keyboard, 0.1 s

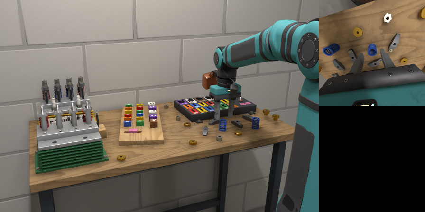R 246 470 1149, 0 100 -1, -94 0 -35, 48. Base. Camera 531, 0 35 94, 100 0 0

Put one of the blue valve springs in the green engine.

> f6
